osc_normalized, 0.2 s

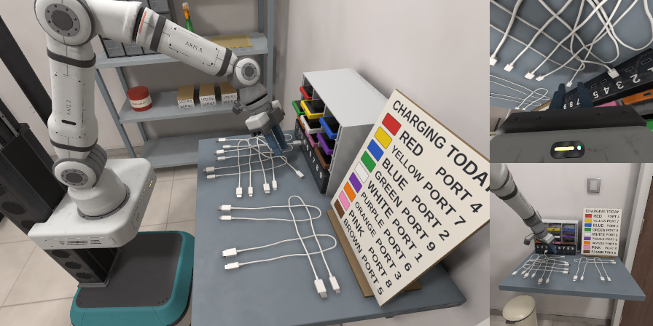R 639 5 64, 42 -28 -86, 56 83 0, 24. Camera 559 -555 508, -3 75 -66, 100 0 -5

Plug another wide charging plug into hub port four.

[-0.115, -0.211, -0.002, 0.004, -0.002, -0.555, 0.57]
